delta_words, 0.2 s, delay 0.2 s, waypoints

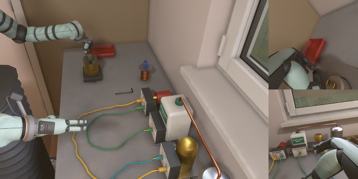R -191 506 470, 21 61 76, 97 -2 -25, 81, tips 13 -10 103, 18 89 104, 3 90 105. L -246 636 1106, 0 100 0, -29 0 -96, 5, tips 15 -27 90, 15 -53 92, 6 -36 61. Base. Camera 751, 1 63 78, 100 -1 0

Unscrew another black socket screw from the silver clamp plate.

R right 0 tipaway 0 L right 0 close 1t500500500i500500500m500499501 B500499500
